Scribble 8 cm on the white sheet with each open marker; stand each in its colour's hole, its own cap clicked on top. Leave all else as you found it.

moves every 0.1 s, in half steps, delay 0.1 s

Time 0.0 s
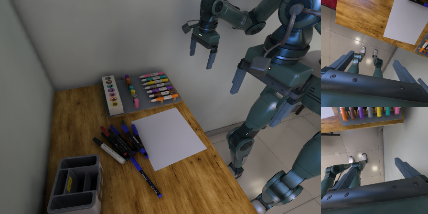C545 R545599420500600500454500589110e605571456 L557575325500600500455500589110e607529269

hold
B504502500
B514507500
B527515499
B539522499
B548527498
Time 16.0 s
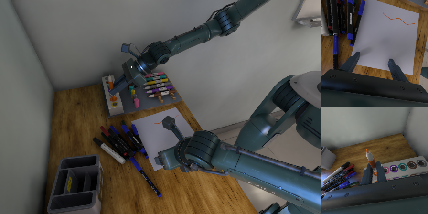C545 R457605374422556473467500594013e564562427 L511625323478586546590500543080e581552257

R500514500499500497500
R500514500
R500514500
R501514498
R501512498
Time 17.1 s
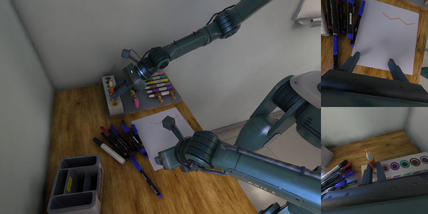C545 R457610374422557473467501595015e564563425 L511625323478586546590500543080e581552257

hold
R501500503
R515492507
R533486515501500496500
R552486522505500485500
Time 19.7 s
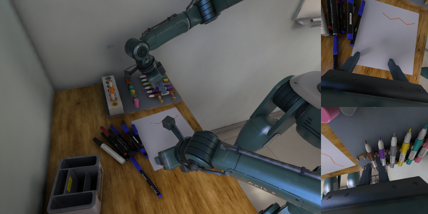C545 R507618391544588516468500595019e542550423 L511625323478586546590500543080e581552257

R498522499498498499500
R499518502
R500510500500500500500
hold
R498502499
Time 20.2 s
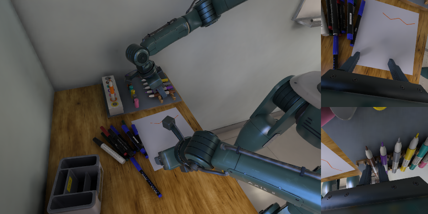C545 R507622391544588515467500594019e543552422 L511625323478586546590500543080e581552257

R498502499
R498502499500500500481
hold
R500500500
hold
R499496502
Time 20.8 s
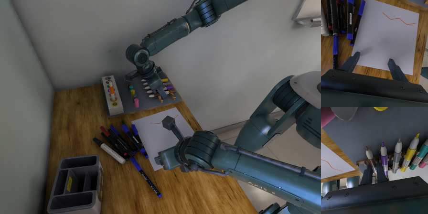C545 R507622391544588515467500594013e543552422 L511625323478586546590500543080e581552257

R497480501
R499462497498502499500
R507448485493512496500
R518446472486528491500e504476527
R530460453477546488500e513478532
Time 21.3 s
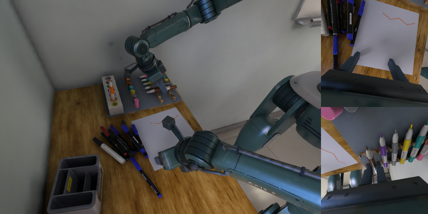C545 R509612388547588507476505597013e543548426 L511625323478586546590500543080e581552257

R538478437468560483500e528492530
R543488428468566477500
R539488427469570473500
R537488428473570466500
R534486431478568459500
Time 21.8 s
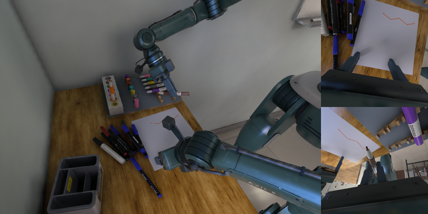C545 R519607371553572456535529589013e552550432 L511625323478586546590500543080e581552257

R530486434482564452500e547538497
R527488437485560449500
R523492442488556448500
R520498448489552450500
R513522460492540461500
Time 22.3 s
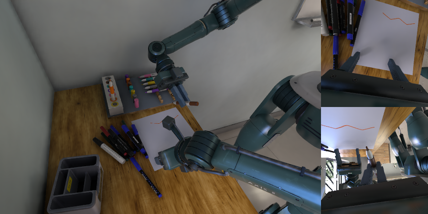C545 R525604355545542421584510553013e564558431 L511625323478586546590500543080e581552257

R509544472494528473500
R505550485498514487500
R502542494
R498524499
hold
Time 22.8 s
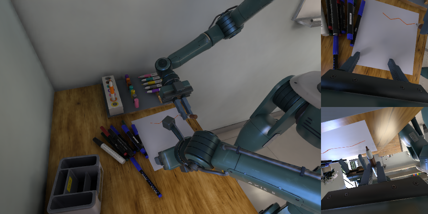C545 R527614351539534415591500542013e568564426 L511625323478586546590500543080e581552257

hold
hold
R500508500
R499512497
R490510486
R481506475
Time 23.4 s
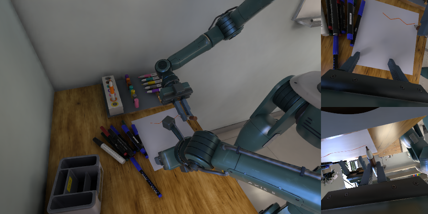C545 R527615351539534415591500542013e567564425 L511625323478586546590500543080e581552257

R477506469
R474504470 L503516499
R470504482
R464502494
R460504501
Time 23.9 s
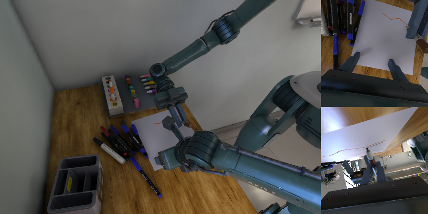C545 R520616345539535415591500542013e561567418 L511625323478586546590500543080e581552257

R460504501
R466504489
R472504478
R475504468 L503514499
R477504469
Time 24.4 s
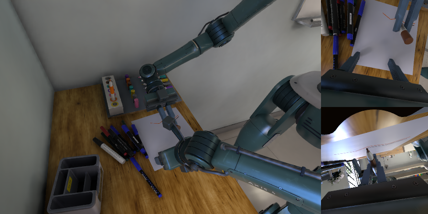C545 R511616342539535415591500542013e554567411 L511625323478586546590500543080e581552257

R471504480
R466502495
R459502503
R463504504500498500500
R476504503
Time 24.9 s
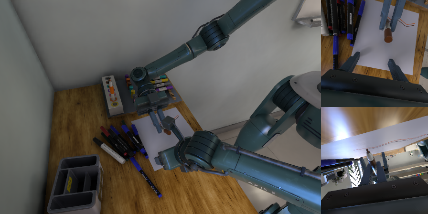C545 R503616339539534415591500541013e546566404 L511625323478586546590500543080e581552257

hold
L503516499
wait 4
R497500501
R497482501499500502500
R496464505500500506500
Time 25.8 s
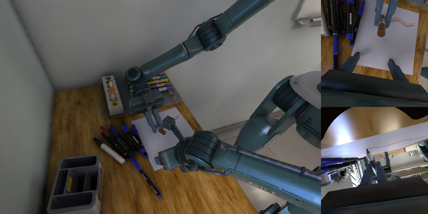C545 R501616340539535415591500542013e545565403 L511625323478586546590500543080e581552257

R489462520500498525500
R480472535500498544500 L503514499
R472486547501498561500
R469494555502496570500
R465496560504496577500
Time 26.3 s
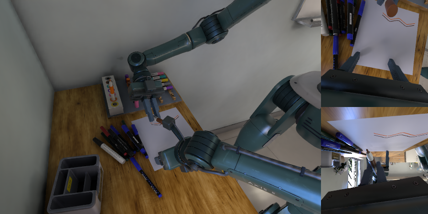C545 R497609347526548416584531544013e552562418 L511625323478586546590500543080e581552257

R463496561505496580500
R462496563505494580500
R459494566509492581500
R458492568514492578500
R457490572521490577500
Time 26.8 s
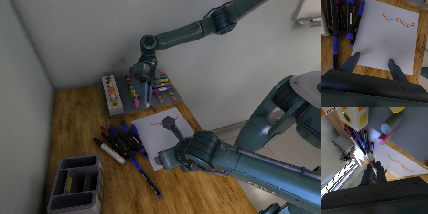C545 R487607364490559420541576551013e565559430 L511625323478586546590500543080e581552257

R454488575528488573500
R451484577536488569500
R448484580547488562500
R446482581555490556500
R445480583561490550500e494454536
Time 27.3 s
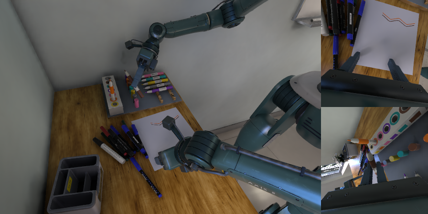C545 R475603384458566438487563576013e570554437 L511625323478586546590500543080e581552257

R446480581564492547500
R442480573561494544500
R438484559553496543500
R429498529534500539500
R428512501512502534500
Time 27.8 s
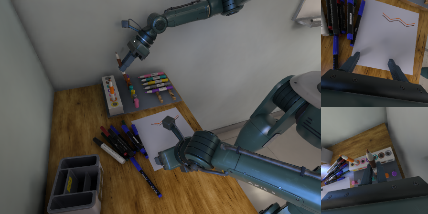C545 R462598401435569469468511594013e568548442 L511625323478586546590500543080e581552257

R439516486501502523500
R458514486497500516500
R478508491
R493506496
hold
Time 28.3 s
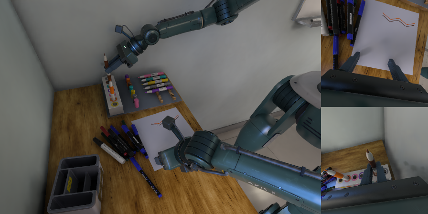C545 R448600400422556473467500594013e562554434 L511625323478586546590500543080e581552257

hold
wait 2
R498502499499500502500
R499506497
R499512497
R499512497
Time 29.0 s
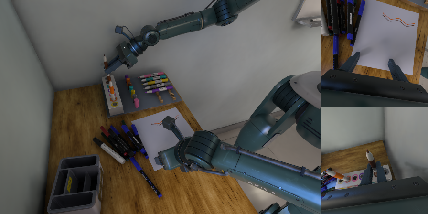C545 R448601400421555473467500595013e563555433 L511625323478586546590500543080e581552257

R498512499
R500514500
R500516500
R501516498
R501514498
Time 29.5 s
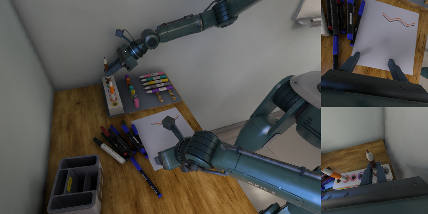C545 R448604400421555473468500595013e562556432 L511625323478586546590500543080e581552257

R502514501
R502512501
R502514501
R501514498
R503514499
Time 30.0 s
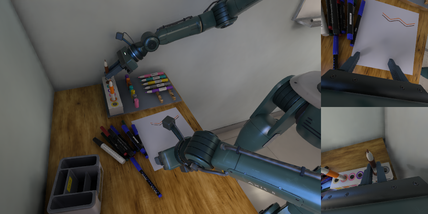C545 R448606400421555473468500595013e562556432 L511625323478586546590500543080e581552257

R502514501
R502516501
R503512499
hold
hold
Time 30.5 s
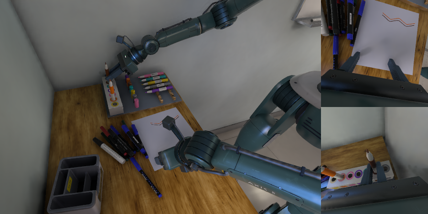C545 R448609400421555473468500595013e561557431 L511625323478586546590500543080e581552257

R500502500498500499510
R498502499500500500507
hold
R501498503
R516492508
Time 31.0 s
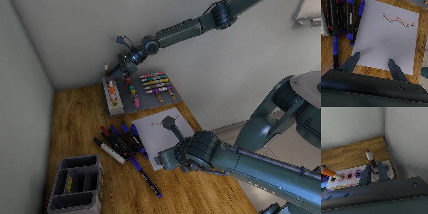C545 R448609400421555473468500595020e561557431 L511625323478586546590500543080e581552257

R534486511501500498500
R555488512505500485500
R570492511510500470500
R577500503517500449500
R582510494522500434500
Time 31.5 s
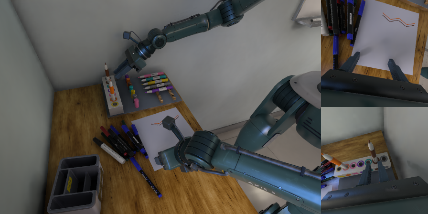C545 R461607402430567476468500595020e569553438 L511625323478586546590500543080e581552257

R585514491527500427500
R587514491528500423500
R589508492527500420500
R591504492527500420500
R591502492525500424500
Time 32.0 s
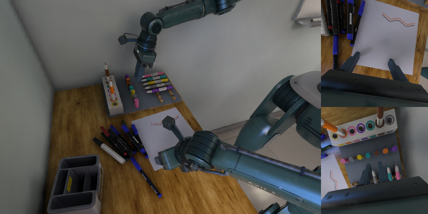C545 R482609400481598494468500595020e558546438 L511625323478586546590500543080e581552257

R585500492526500429500
R575504491523498436500
R559512492517498449500e461508460
R537524496511500468500e470496477
R515530501505500485500e479494487
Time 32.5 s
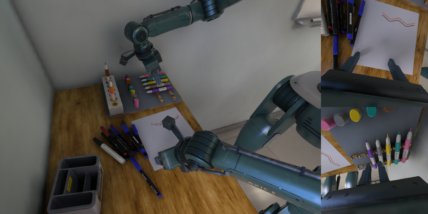C545 R504611398541590514467500594020e544548427 L511625323478586546590500543080e581552257

R503522499e490498492
hold
R498502499
hold
R500504500
R500512500
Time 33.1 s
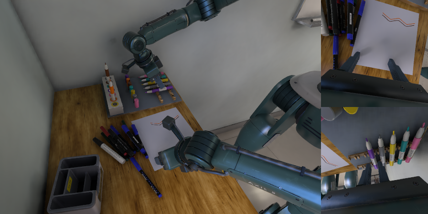C545 R504615398544588515467500594020e543548426 L511625323478586546590500543080e581552257

R500522500
R500526500
R498526499
R498522499
R500518500
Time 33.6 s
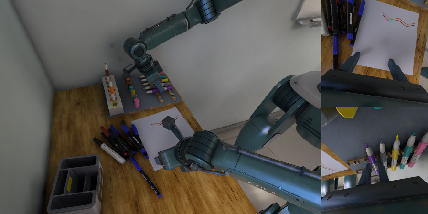C545 R504620398544588515467500594020e543550424 L511625323478586546590500543080e581552257

R500512500
hold
hold
hold
R497500501500500500480
R498502499
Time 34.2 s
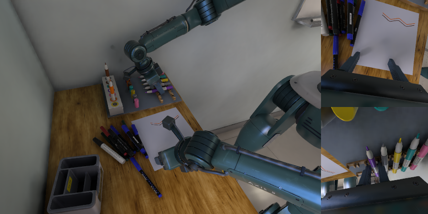C545 R505622398544588515467500594019e543551423 L511625323478586546590500543080e581552257

hold
R500498500
R500482500
R501462498498502499500
R508448484493514496500
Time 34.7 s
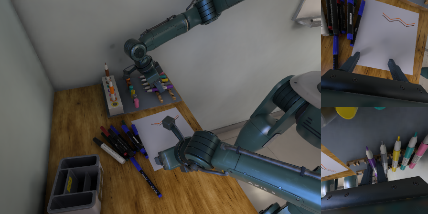C545 R505619398544589515467500594013e543550424 L511625323478586546590500543080e581552257

R520446466486528491500e504476527
R534460442477544488500e511482529
R544478424468560483500e527498526
R548488413465568478500
R544488411469570473500
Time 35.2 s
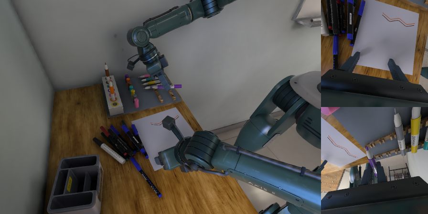C545 R513609382552582475510523597013e548547431 L511625323478586546590500543080e581552257

R542488413474568464500
R539488416478568459500
R535488421484564453500
R533488427485560449500e550542489
R527490431488556448500
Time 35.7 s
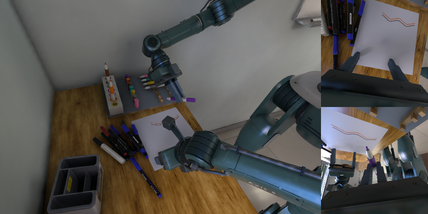C545 R523605360550553432570522568013e560556431 L511625323478586546590500543080e581552257

R525496439489550450500
R518520451492540461500
R513544466494526475500
R506552483498514487500
R502542494
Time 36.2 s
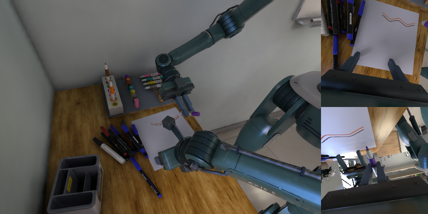C545 R528610350540534415590501543013e569563427 L511625323478586546590500543080e581552257

R498524499500500500500
hold
hold
hold
R499506502
R498512499
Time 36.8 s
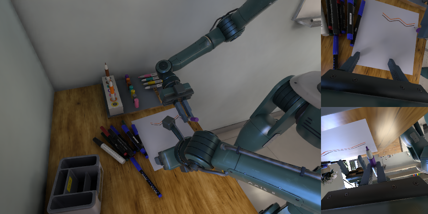C545 R527614349539534415591500542013e569566424 L511625323478586546590500543080e581552257

R492510487
R481508475
R475506466 L500516500
R475504466
R470504482 L503516499
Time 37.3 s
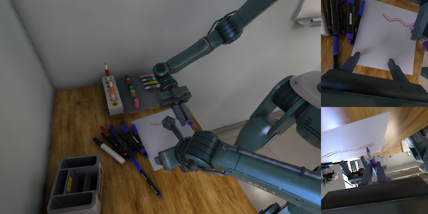C545 R524616345539534415591500542013e565568419 L511625323478586546590500543080e581552257

R464504494 L503514499
R460504501
R460506501
R465506491
R470506477
